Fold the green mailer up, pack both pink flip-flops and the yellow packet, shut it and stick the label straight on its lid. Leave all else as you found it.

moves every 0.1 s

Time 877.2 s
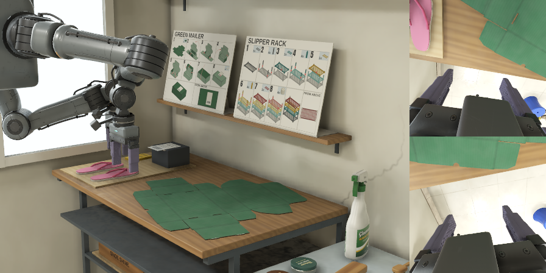C513 R437631706500600500559500419094e462541642 L424635770500600500559500420094e339611775

hold
R500498500 L500498500
R500493500e500493500 L500493500e500493500
R500485500e500485500 L500485500e500484500
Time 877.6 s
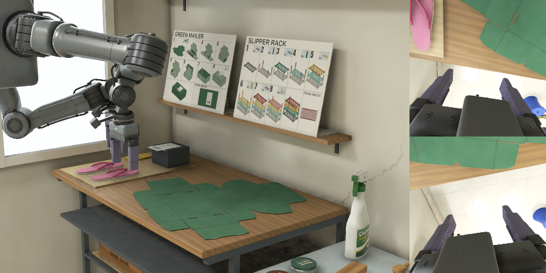C513 R437629706500600500559500419094e462540641 L424632770500600500559500420094e339610775

R500479500e500479500 L501479500e500479500
R500475500e500477500 L500475500e501479500
R500476500e500478500 L500476500e501480500
R500479500e500480500 L500479500e501480500
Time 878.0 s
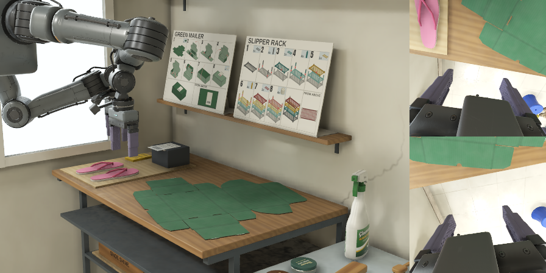C513 R437619706500600500559500420094e462530641 L424623770500600500559500420094e340601775

R500481500e500481500 L500481500e500480500
R500480500e500480500 L500480500e500480500
R501480500e500480500 L500480500e500480500
R500480500e500480500 L500480500e500480500
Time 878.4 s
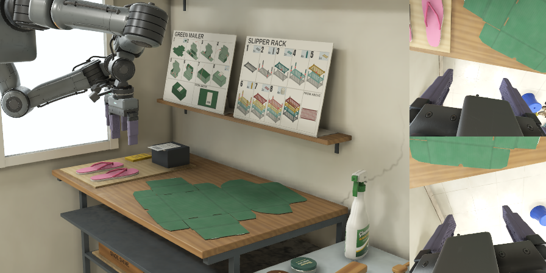C513 R437609706500600500559500420094e462521641 L424613770500600500559500420094e340592775

R500481500e500480500 L500481500e499480500
R500481500e500480500 L500481500e499480500
R500482500e500481500 L500482500e499480500
R500486500e500482501 L500486500e498481500
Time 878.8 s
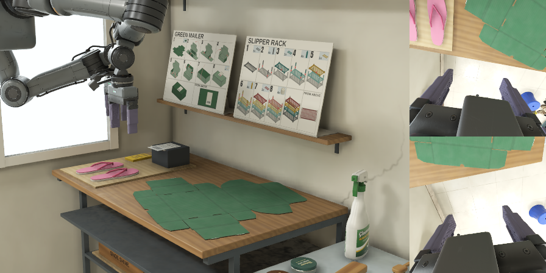C513 R437601706500600500559500419094e462513641 L424604770500600500559500420094e340583775

R500493500 L499493500e498488500
hold
L500500500
hold
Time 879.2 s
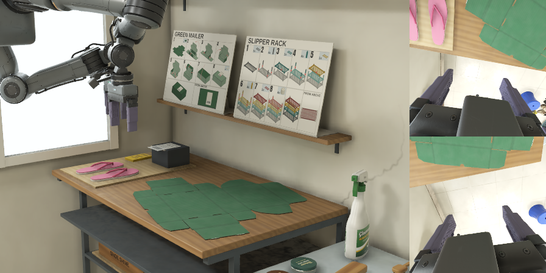C513 R437600706500600500559500420094e462510642 L424604770500600500559500420094e339580775

hold
hold
B504497496
B512491485
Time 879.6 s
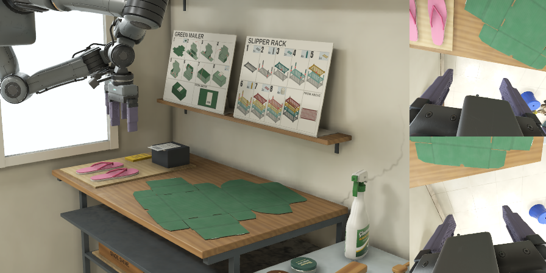C513 R438600706500600500559500419094e462510641 L426604770500600500559500419094e340580775

B522484472
B532476461
B540470452
B545466444
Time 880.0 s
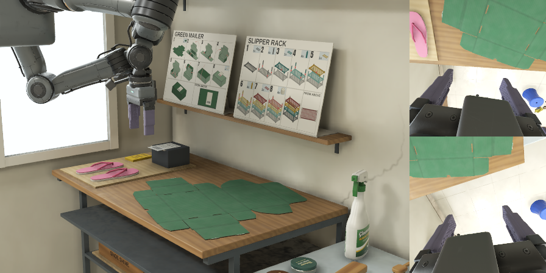C513 R452600695500600500550500413094e469510628 L446604760500600500550500413094e363580774

B548463440
B548462439
B546463441
B543466446
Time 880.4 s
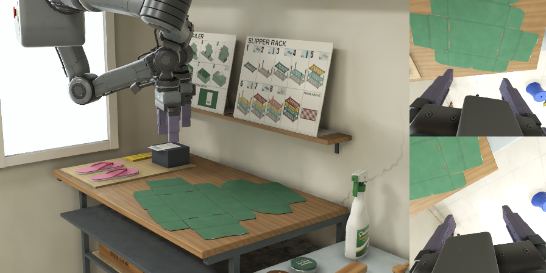C513 R474600670500600500531500405094e476510604 L483603735500600500531500405094e399580767

B537472453
B529478463
B520485475
B509493489
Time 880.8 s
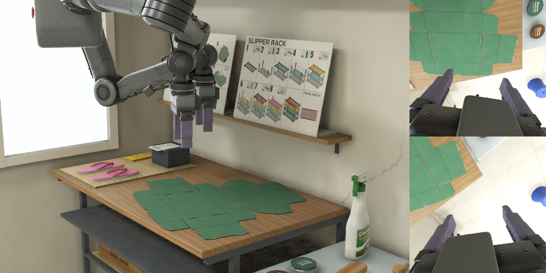C513 R484600656500600500521500402094e479510588 L498603720500600500521500402094e421580759

hold
hold
hold
hold
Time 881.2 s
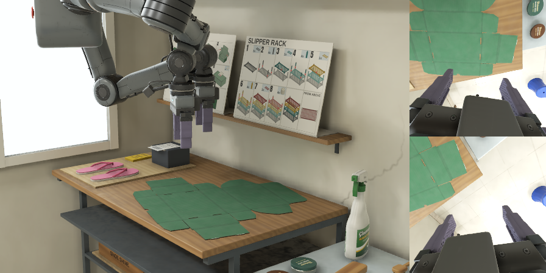C513 R483600656500600500521500402094e478510587 L497604720500600500521500402094e422580759

L500500500
hold
hold
R509509509499499495460e513501512 L499509516503499501460
R518519518498498490460e524506525 L498518533507499501460
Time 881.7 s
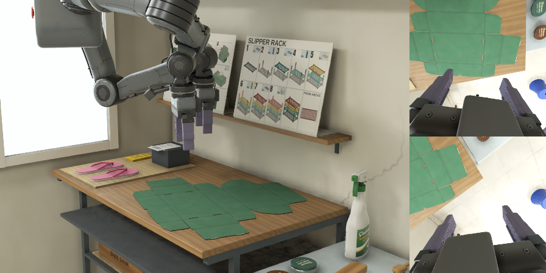C513 R486603659505600499522498402094e481510589 L497606725499600503522503402094e421580760

R523524524498497488460e526511531 L497522543510498502460
R524525524497496487500 L497523544510498502460
R526526524498496487500 L497524544509498501460
R525526526499497488460 L496524546508498501460
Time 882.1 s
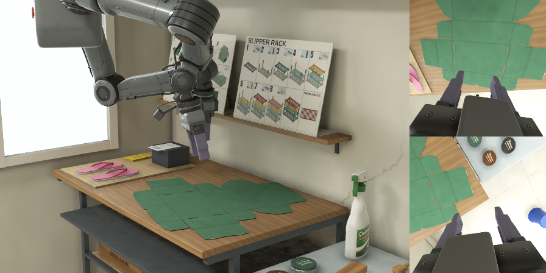C513 R497614670524597496526490404058e492517604 L496617744497598518525518405050e419581773

R525526525499497490460 L496524545506498499460
R526526525500497492460 L497523544505498497460
R525525525501497495463 L497523543503498496472
R525525524502497497500 L497523542500498495500
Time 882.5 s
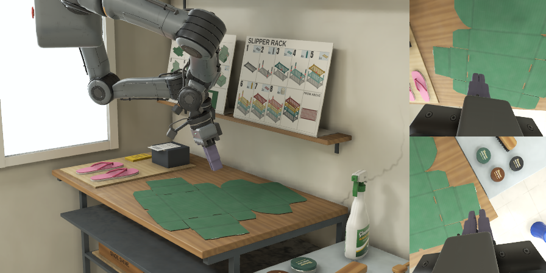C513 R508626681534594497529487405001e496525615 L495627764501597523528522407000e412582784

R525525524503498499500 L497523543498499493500
R525526525504498501500 L497523543497499492500
R525526525504498502500 L497523543497499492500
R525525524504498502500 L497522542497499491500
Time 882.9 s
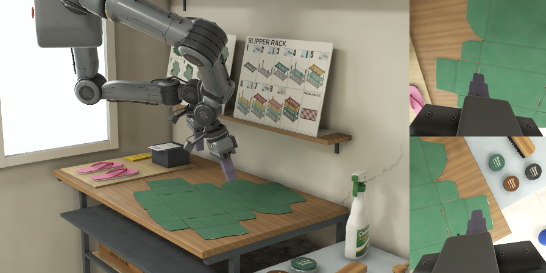C513 R520638691532595503532492406000e497531623 L494637783512598519532514406000e400582788

R525525525504497502500 L497522542496499491500
R525525525504497502500e502510525 L497523542496498492500
R523525523504498501500e501511526 L498523541497498492500
R521526520503498501500e499513526 L499524538497499492500
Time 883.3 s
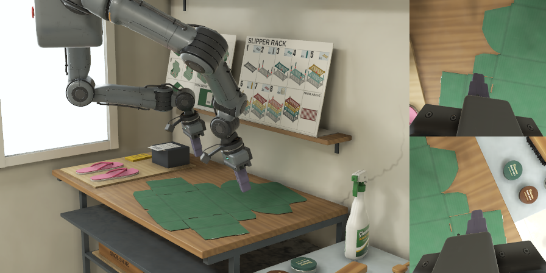C513 R529648701530595508535497406000e497536634 L493646799522597514535506407000e392583783

R516528516502499501500e496515525 L501528530497499494500
R512527512502500501500e494515524 L505530520498499495500
R509524509 L509528511
R506520506 L508524504
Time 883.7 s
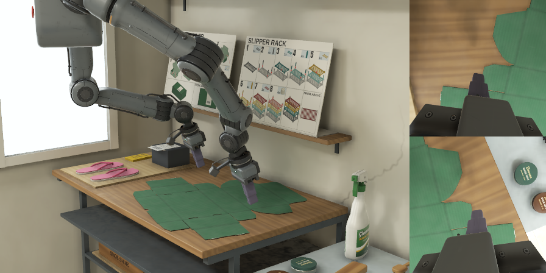C513 R536661707528595511536500407000e495543645 L496660809529595511536500407000e395583782

R503511503 L505513501
R502503501 L501504500
hold
hold
R499511500 L500511499
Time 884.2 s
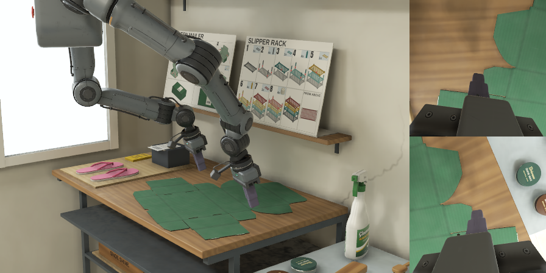C513 R536663707529595511536500407000e494545648 L496663809529595511536500407000e397583783

R499522501 L501522498
R498526502 L500525498
R500522502 L500522499
R500514501 L501514498
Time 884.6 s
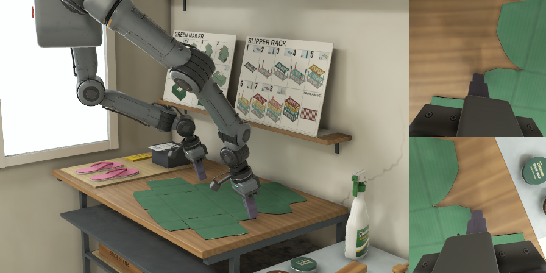C513 R536672708528595511536500407000e489552655 L497673809529595511536500407000e401583784

R499507501 L501507497
R498502504 L503502495
R497499507 L503499493
R497493506 L503493494
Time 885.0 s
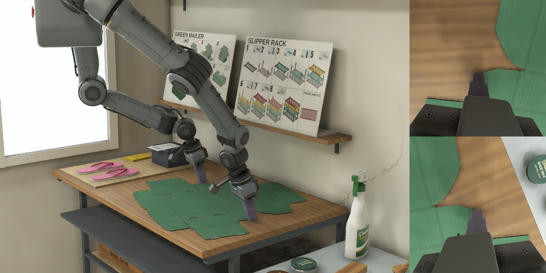C513 R536674709529595511536500407000e488553657 L497674808528595512537500407000e402583783

R498485505e510489492 L503485494
R497479509501499500500 L504480492
R496477513 L504478489
R493479517 L506479484
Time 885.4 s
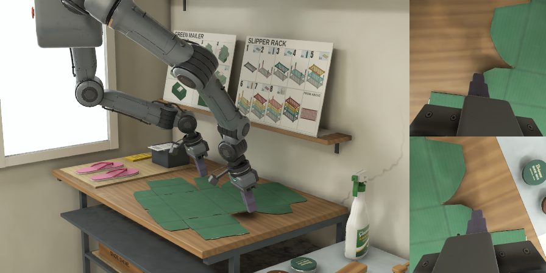C513 R535667710529595510536499407000e492548653 L498667806528595512537501407000e399584782

R491481521 L508481479
R489484525 L509485475
R488490528 L510491473
R488496527e498501519 L510497473
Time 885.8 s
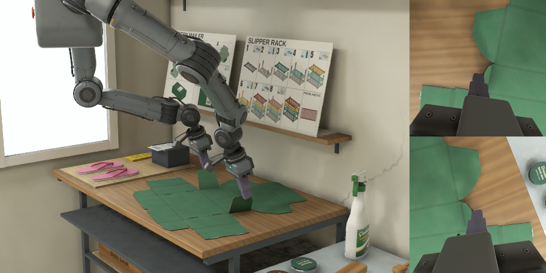C513 R531659720529595511536500407000e494546655 L502659796528595512536501407000e399584781

R489499526e497501522 L511499475
R490504525 L510504476
R490509522 L509508477
R492513519504500502500 L507513481496500498500
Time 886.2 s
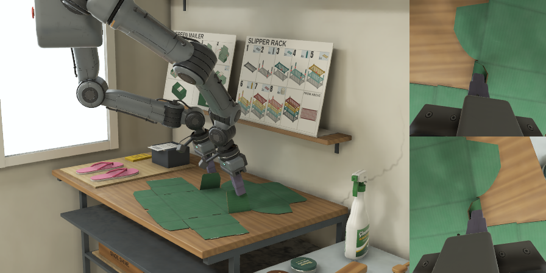C513 R527661731529595511536500407000e491548665 L506661786528595511536500407000e403584779

R494516516507500503500 L506516484493500497500
R495517511508500503500 L504518487492500497500
R496517509508500503500 L504518490492500497500
R497518506505500502500 L502517494495500498500
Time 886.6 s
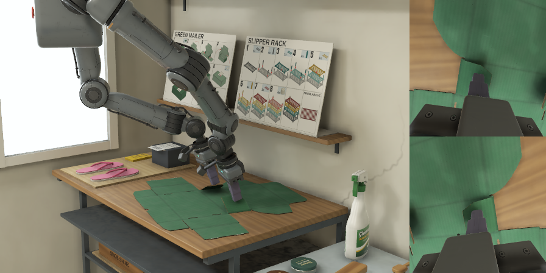C513 R525668737524594522536512408000e486553668 L508668780533594501536488408000e406584773

R498516503 L500516496
R496510500 L497510496
R493504495 L494503495
R488503491 L488503491
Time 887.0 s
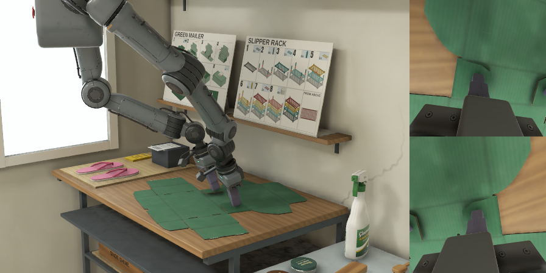C513 R524672738524594524536514408000e484556670 L508672779534594500536487408000e406584772

R486502489e505499486 L485503489
R491501493 L490502493
R498498497 L496499499
R501490496 L498491504
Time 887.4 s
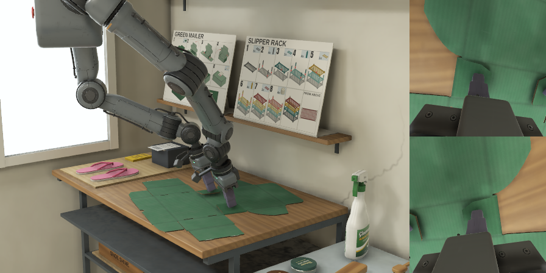C513 R521672735524594524536514408000e485555665 L505672776534594499536487408000e403584771

R504483492 L497483509e491500506
R508480485497500498500 L494480515503500501500
R508482478493500499500 L491482522507500501500
R506487470493499506500e512486485 L486488524510500496500
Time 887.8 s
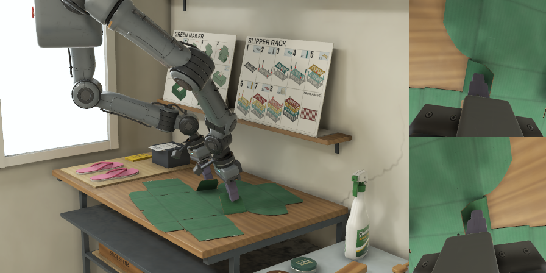C513 R522665730525595520536510407000e490550658 L503665781533594503536490407000e398584775

R501493463495499513500e511486483 L480494524511500490500
R492496458497499513500e509489475 L471496522511500488500
R481497457497499509500 L464496519510500489500
R470499461498500502500 L456498510505500496500
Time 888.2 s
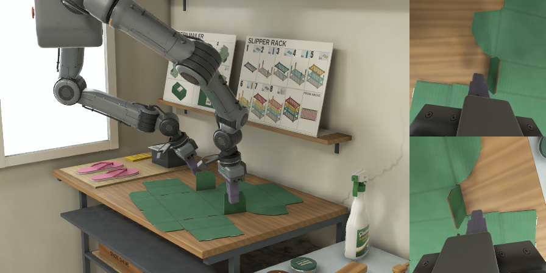C513 R519661711509599513536509407000e494545646 L490661792547586519536501407000e380582784

R463500467499500496500 L450500501500500502500
R459501469499500493500e492500460 L447501496498499506500
R460501470500500492500e491500465 L446501494497499508500
R460501471500501493500e489501467 L448501493496500508500
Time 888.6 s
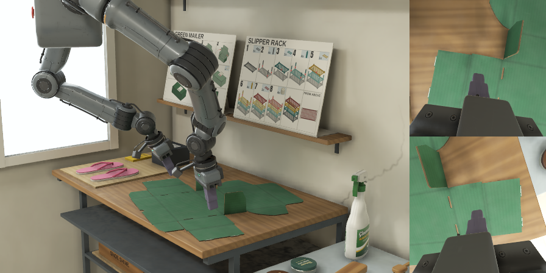C513 R504661699516598512537505407000e491545628 L470661792542589518536502407000e362576785

R461501471500501493500e488502471 L449502493496500508500
R464504475500500494500e489502478 L453503494496500507500
R468507479499500495500e490505486 L460507493497500506500
R476513487499500496500e492508496 L471513492498500504500
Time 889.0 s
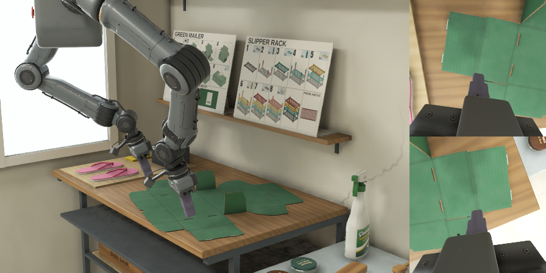C513 R488662687526596512536501407000e486546618 L448662789532594512536500407000e349569784

R483517494500500498500 L482517492499500502500
R492511499 L492511495
L498504498
hold
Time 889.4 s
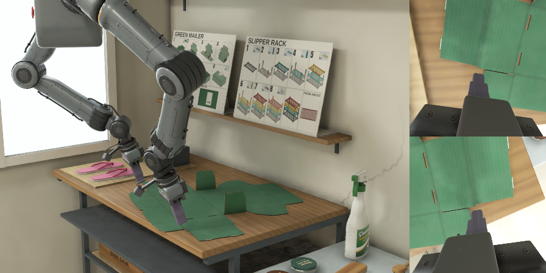C513 R481667684529595511536500407000e484549619 L441667786529595511536500407000e348568783

hold
R499512502 L501511500
R498522504 L502521500
R497517505 L502517500
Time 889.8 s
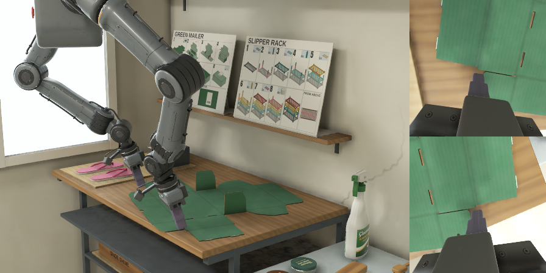C513 R481672685528595511536500407000e483552622 L442672786529595511536500407000e351570783

R498507503 L501508499
R498502504 L502502496
R498499506 L503499493
R498493505e503498502 L502493494
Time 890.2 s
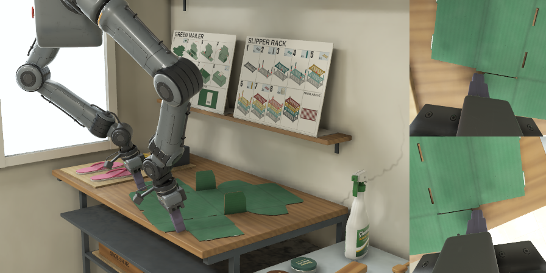C513 R480674687529595511536499407000e482554624 L442674785529595512536501407000e352571782

R498485506e505494498 L502485494
R497479509501500500500e504493495 L503480492499501500500
R495478512e503494496 L505478489
R493479517e502497500 L506479484
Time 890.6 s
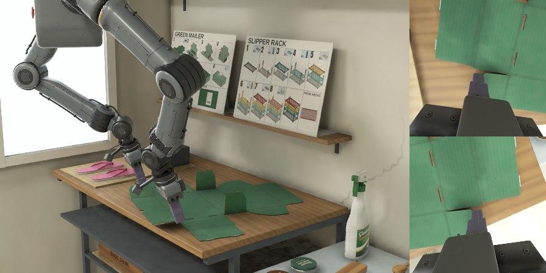C513 R480667688529595510536498407000e484551622 L443667784528595512536501407000e349569783

R492480521e501501503 L508481480
R490484525e500505508 L509485475
R489490528e498509513 L510491472
R489496527e496512517 L511497472
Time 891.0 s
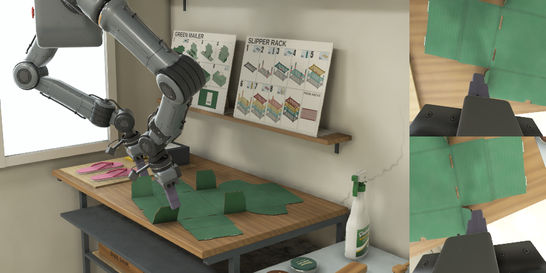C513 R476659698529595510536499407000e483553625 L447659774528595511536501407000e350570781

R490499526e495512519 L511499475
R490504525e495513521 L510504476
R491509523501500500500e495512520 L509508477499500499500
R492513519504500502500e498507515 L508512480496500498500
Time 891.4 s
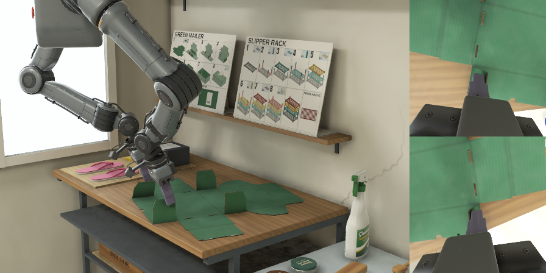C513 R472661709529595511536500407000e481559634 L451661763529595511536500407000e356574778

R493516516507500503500e501501510 L507515484493500497500
R496517512508500503500e501500507 L505517488492500497500
R497517509508500503500e500500504 L503518491492500497500
R498517506505500502500e498503505 L501518494495500498500
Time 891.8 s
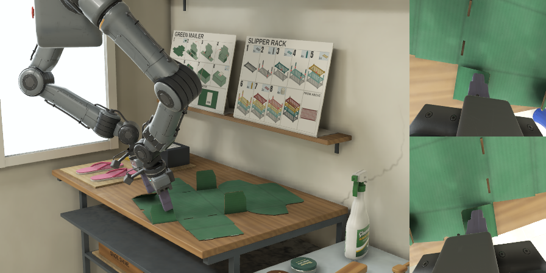C513 R469668715525594522535512407000e481560637 L453668758533594500535488407000e357574773

R499516503502500501500e496505507 L500516496
R499510502 L500509498
hold
R500500499 L500502499
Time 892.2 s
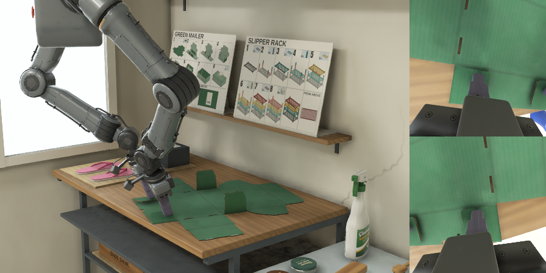C513 R469672716524594523535514407000e480561639 L453672757534594499535486407000e358575772

R500498498 L500499500
R502490495 L499491503
R503482491 L497483508
R506480485496500498500 L494480516503500501500
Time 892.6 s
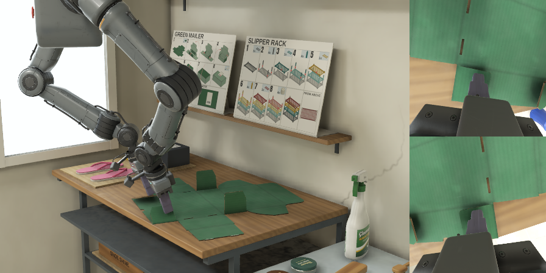C513 R470668714524594523535514407000e481559636 L453668758534594499535486407000e356574773

R507483478493500497500e506491487 L493482523507500503500
R503490470493500497500e504492486 L496488532508500504500
R497498464493500497500e501494484 L504493535507500503500
R484504468495500498500e497498488 L517496527505500502500
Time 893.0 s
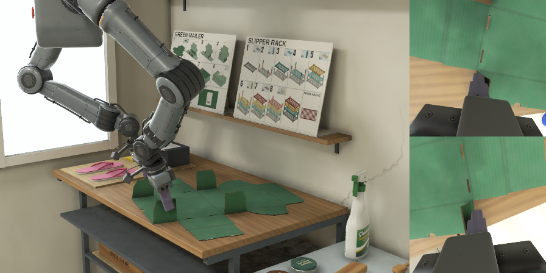C513 R471663701528595513536503407000e483555629 L452662771529595509536498407000e355573779

R473505477497500499500e496502494 L526497515
R469505484e496504500 L520499506501500500500
R472504490e497505503
R482503495
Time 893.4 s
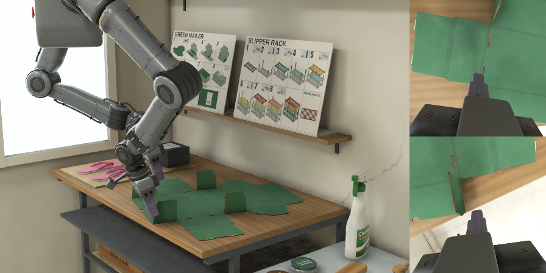C513 R460665694529595511536500407000e481557628 L460661775529595511536500407000e361576780

R494501499
hold
hold
hold
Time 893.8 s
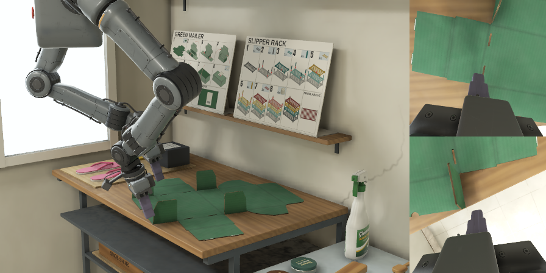C513 R457665693529595511536500407000e481557628 L459662775529595511536500407000e361576780

hold
R500501502 L514501489500505499540
R499501504 L527502477500510499540
R499501505 L534502471500512499540
